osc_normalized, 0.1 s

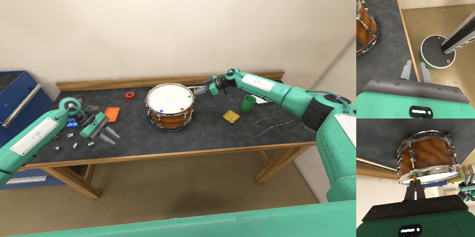R 778 -168 969, 26 77 -58, -95 32 0, 6. L 519 243 940, -24 -60 -76, -92 39 -1, 24. Camera 134 -6 1498, 65 -6 -75, -9 -100 0

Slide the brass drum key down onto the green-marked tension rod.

[0.001, 0.001, -0.013, 0.001, 0.003, -0.004, 1.00, 0.000, 0.000, 0.000, 0.000, 0.000, 0.000, 0.56]
